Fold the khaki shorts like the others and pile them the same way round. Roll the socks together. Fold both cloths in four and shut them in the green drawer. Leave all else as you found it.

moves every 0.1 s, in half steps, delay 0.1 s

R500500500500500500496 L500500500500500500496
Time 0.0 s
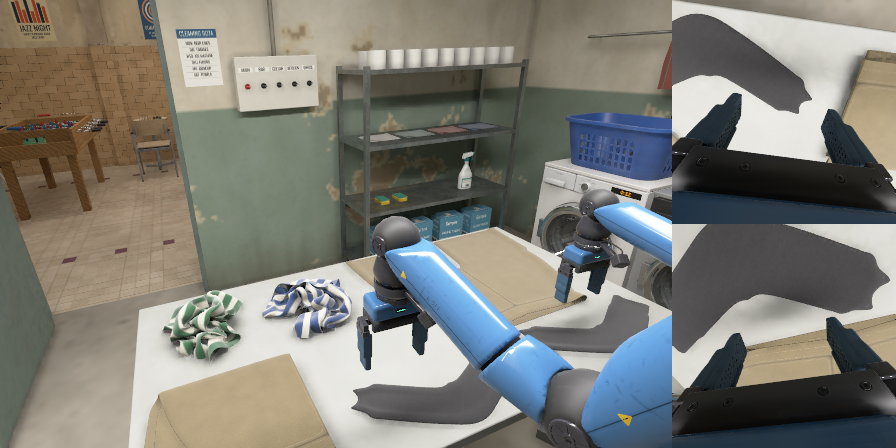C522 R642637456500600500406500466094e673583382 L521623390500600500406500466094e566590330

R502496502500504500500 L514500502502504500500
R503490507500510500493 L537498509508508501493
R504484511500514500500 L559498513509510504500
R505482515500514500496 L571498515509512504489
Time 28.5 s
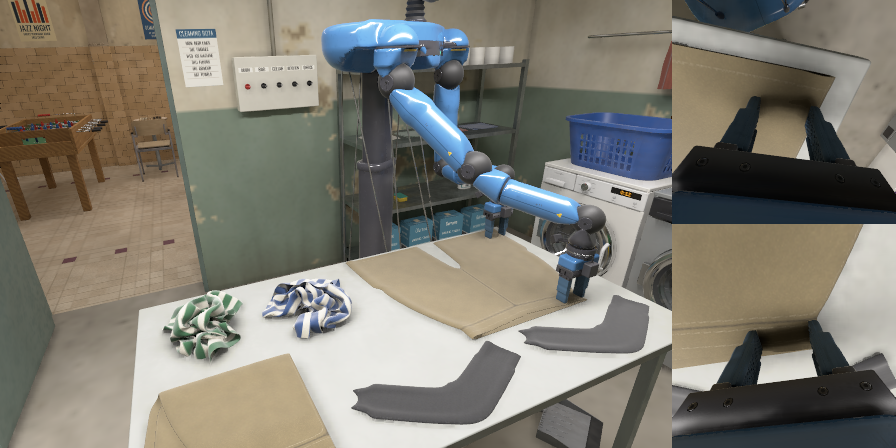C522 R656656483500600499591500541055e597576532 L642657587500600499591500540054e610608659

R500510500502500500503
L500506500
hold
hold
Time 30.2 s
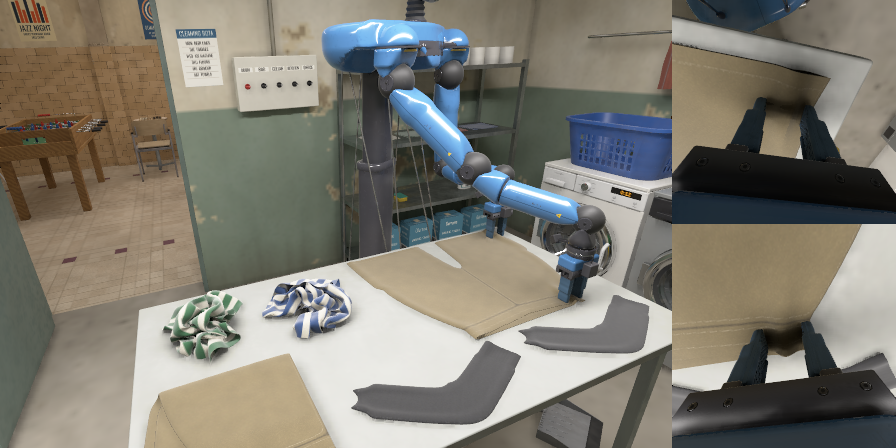C522 R655656483500600500591500541035e597576532 L641657586500600499591500540036e610608659

R492508497500500500493 L494506497500500500493
R491508496 L492504499
R491508496500500500493 L492504499502500500493
R491508496 L494506497
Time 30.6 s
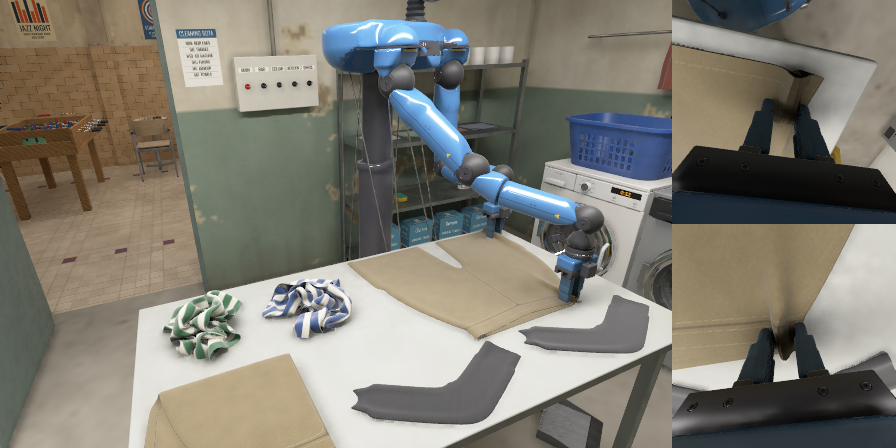C522 R654656482500600500591500541021e596577532 L640657586500600499591500541021e610608659

R492508497500502500493 L494506497502500500493
R491508496 L494504499
R491508496500500502494 L494504499500500500494
R491508496 L492506499
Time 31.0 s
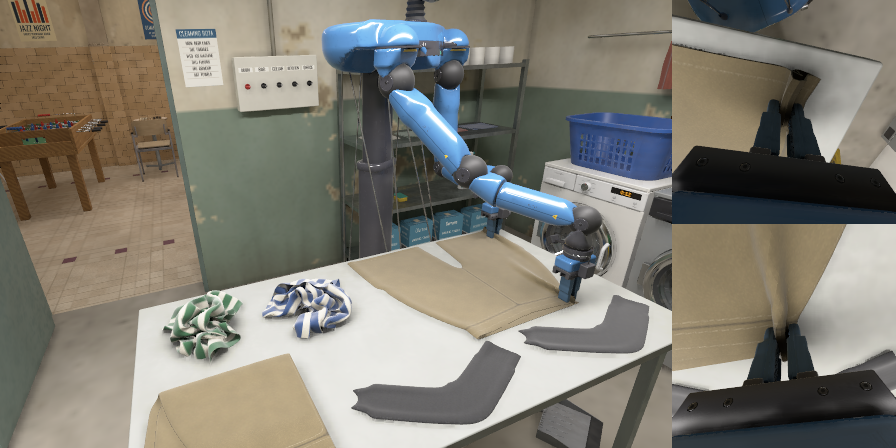C522 R653656481501600500592500540010e595579533 L639657585500600500591500541012e610608659

R492508497500500500495 L492506499502502500494
R491508496500500500495 L492506499502502500494
R489510496 L492506497502500500494
R491510496 L492506497
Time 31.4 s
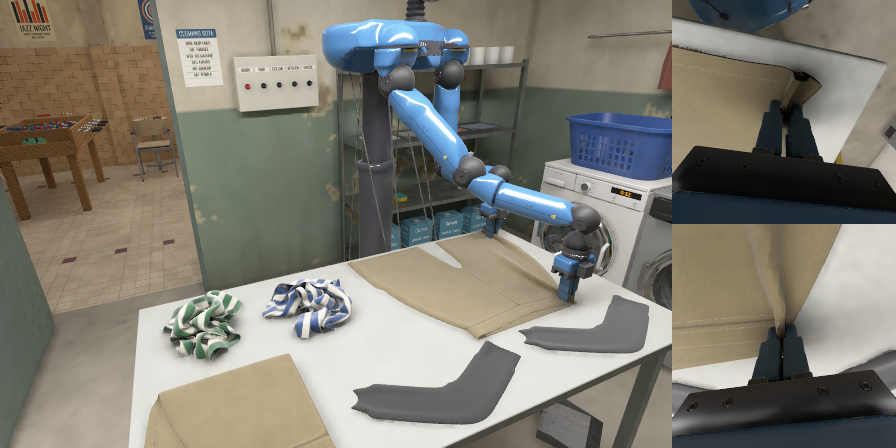C522 R652656481501600500592499540008e594579533 L638657585500600500592500540012e610608659

R492510497
hold
R494510497
hold
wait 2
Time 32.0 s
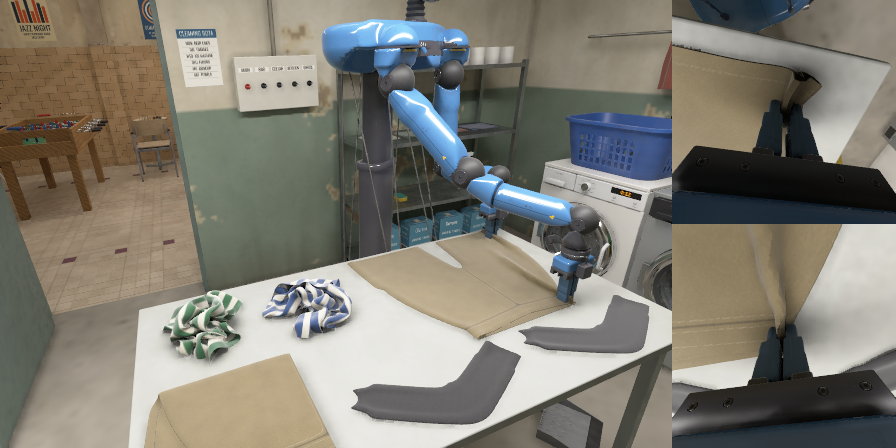C522 R651656481501600500592499540008e593580533 L637657584500600500592500540011e610608659

hold
R492500499 L492488499498500500500
R490490498 L487470496496500499500
R488480498 L483458493496500499500
R488470498 L481450493496500499500
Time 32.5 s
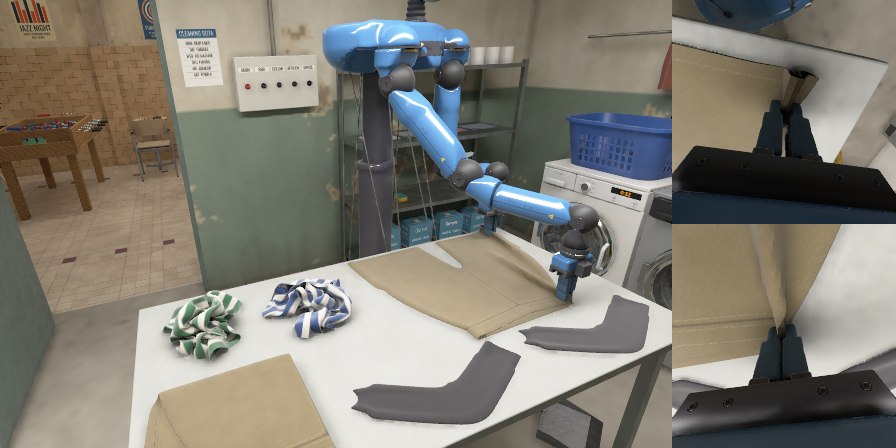C522 R650655480500600500592500540006e592581534 L635652584501600498592500540011e609608659

R490468498 L479448492496500497500
R490472500 L477450492496500497500
R488478498 L473454489494500497500
R487480494 L470458487492500497500
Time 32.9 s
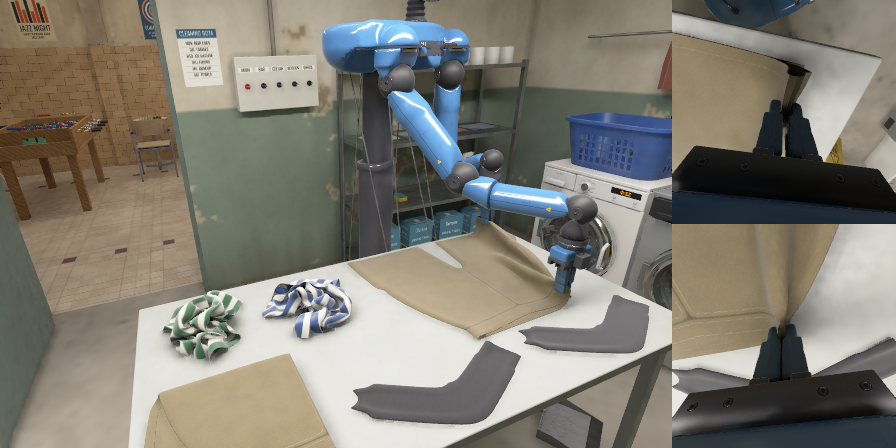C522 R647648480500600500592500540006e589584535 L630641582503600494592500540011e609608658

R485480493 L464458483491500496500
R485480495 L460458483490500498500
R485482495 L458460482492500499500
R485484493 L458464482492500497500
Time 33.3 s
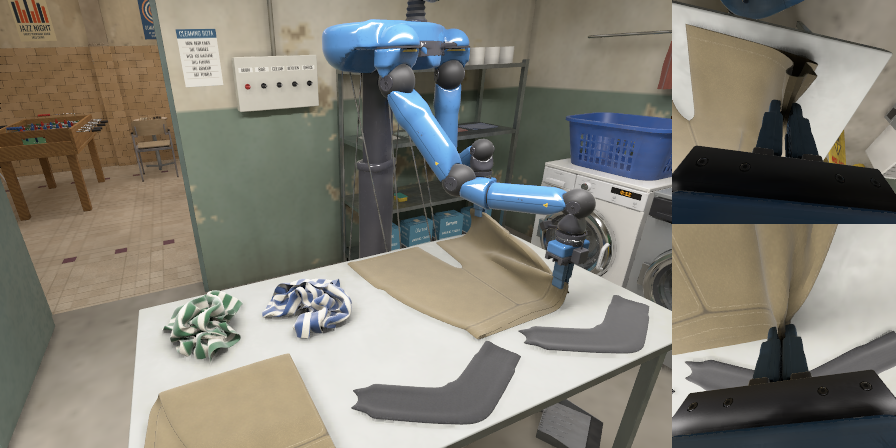C522 R644644479500600500592500540006e587585535 L622632578505599487591500540011e609608657

R485486493 L460468483491500496500
R487486496 L464472483489500496500
R488490498 L472474487491500496500
R492492497 L479478490492500497500
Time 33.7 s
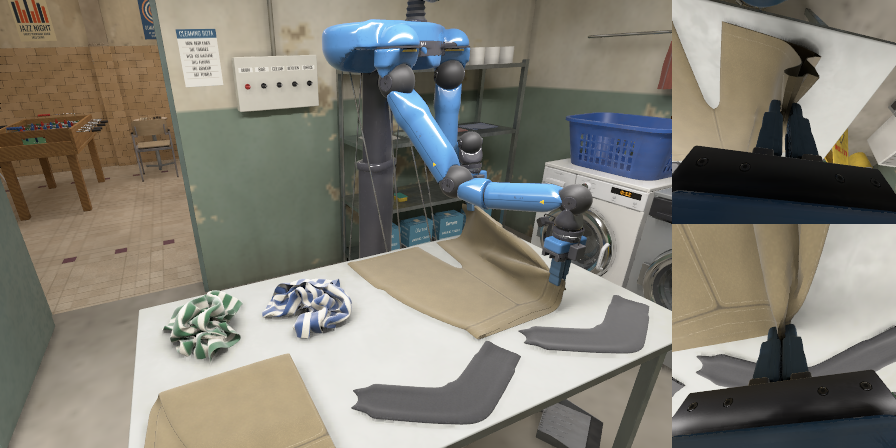C522 R641641478500600500592500540006e585586535 L614625574509598480591500541011e608607655

L489488496
R498498500
L500500500
hold
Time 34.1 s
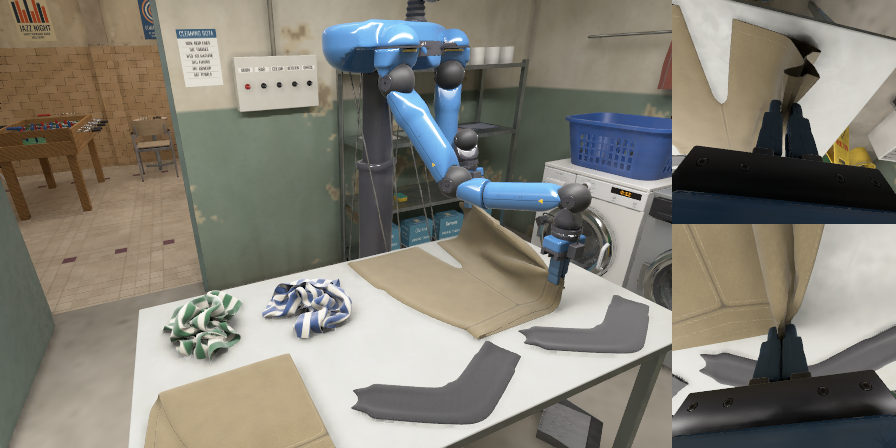C522 R640640477500600500592500540006e585587535 L612622573510597478591500541011e607607654

hold
hold
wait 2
B500499500
B497495500
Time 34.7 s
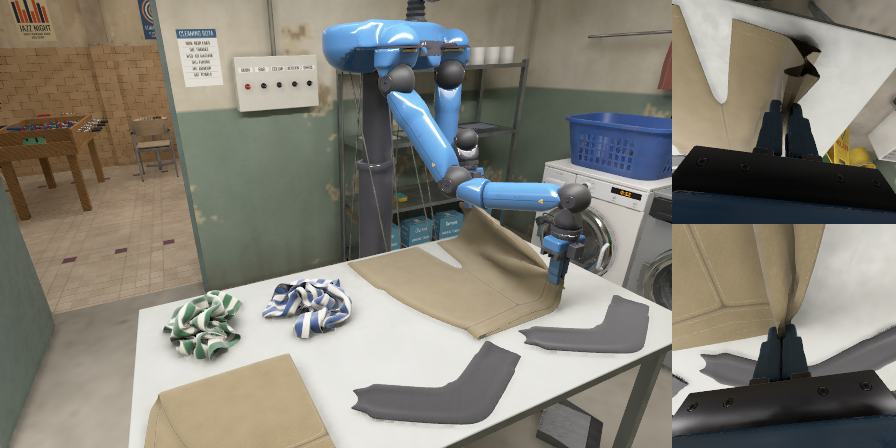C522 R640640477500600500592500540006e585587535 L612622573510597478591500541011e607607654

B493489500
B489481500
B485474500
B482469499
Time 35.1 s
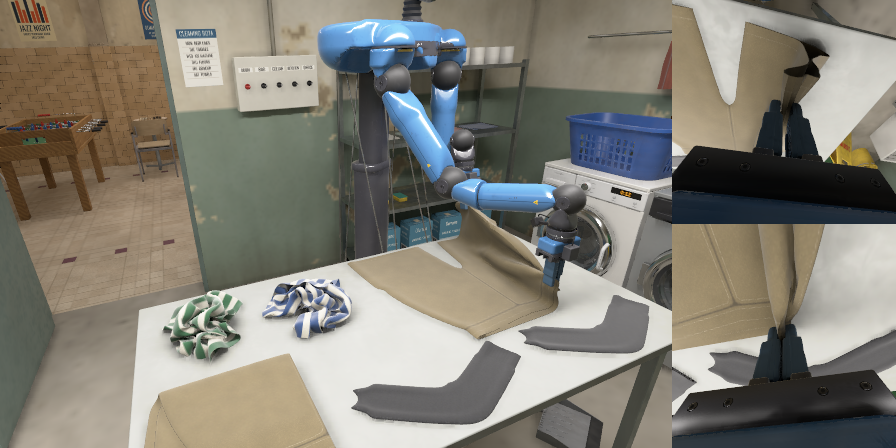C522 R634640475500600499592501540006e580587533 L606623571509597478591500541011e602607652

B480465499
B478462500
B478461500
B478462500
